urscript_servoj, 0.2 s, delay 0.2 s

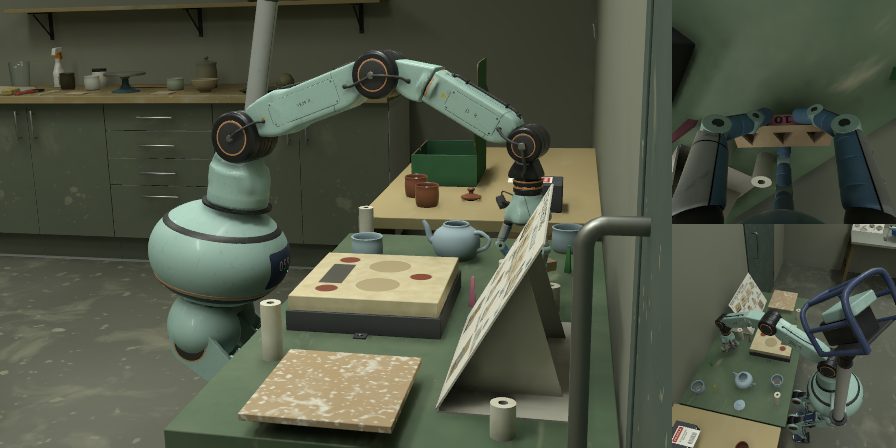R joints 14 52 57 3 61 -25, 615 -153 817, 0 0 -100, 98 17 0, 35, tips 0 -23 145, 19 8 144, -28 16 148. Torso joints 214. Base. Camera 681 -2031 1362, -24 94 -24, 97 24 -3
servoj([0.2359, 0.9049, 0.9964, 0.0507, 1.0673, -0.4318])
rq_move(192)
set_thumb([0.000, -0.023, 0.145])
set_index([0.019, 0.008, 0.144])
set_middle([-0.028, 0.016, 0.148])
set_torso([0.214])
set_base([0.000, 0.000, 0.0000])

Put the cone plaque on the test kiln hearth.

servoj([0.2367, 0.8841, 0.9919, 0.0498, 1.0941, -0.4310])
rq_move(218)
set_thumb([0.000, -0.017, 0.142])
set_index([0.008, 0.012, 0.141])
set_middle([-0.008, 0.003, 0.139])
